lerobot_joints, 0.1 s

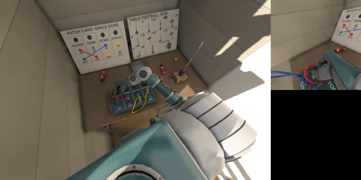R joints -4 30 -8 117 76 -71 4, 374 -53 845, -36 63 -69, 86 50 1, 0, tips 15 38 125, 16 52 126, 6 44 69, -10 40 61, -21 40 55. Torso joints 696. Head -30 63. Camera 107 -34 1398, 39 -23 -89, -50 -87 0
{"j1.pos": -3.9, "j2.pos": 29.7, "j3.pos": -7.8, "j4.pos": 116.6, "j5.pos": 75.6, "j6.pos": -70.9, "j7.pos": 4.3, "grip.pos": 0, "thumb_x.pos": 15.1, "thumb_y.pos": 37.6, "thumb_z.pos": 125.1, "index_x.pos": 16.5, "index_y.pos": 52.2, "index_z.pos": 125.8, "middle_x.pos": 6.5, "middle_y.pos": 43.9, "middle_z.pos": 68.8, "ring_x.pos": -9.9, "ring_y.pos": 40.0, "ring_z.pos": 61.1, "little_x.pos": -20.7, "little_y.pos": 39.7, "little_z.pos": 55.3, "t1.pos": 696.5, "pan.pos": -29.9, "tilt.pos": 62.9}

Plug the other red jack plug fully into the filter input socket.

{"j1.pos": -4.0, "j2.pos": 29.7, "j3.pos": -7.7, "j4.pos": 116.6, "j5.pos": 75.6, "j6.pos": -70.9, "j7.pos": 4.2, "grip.pos": 0, "thumb_x.pos": 17.3, "thumb_y.pos": 60.5, "thumb_z.pos": 116.2, "index_x.pos": 21.2, "index_y.pos": 29.4, "index_z.pos": 116.3, "middle_x.pos": 6.5, "middle_y.pos": 43.9, "middle_z.pos": 65.8, "ring_x.pos": -9.9, "ring_y.pos": 40.0, "ring_z.pos": 58.2, "little_x.pos": -20.8, "little_y.pos": 39.5, "little_z.pos": 54.1, "t1.pos": 696.4, "pan.pos": -29.9, "tilt.pos": 62.9}
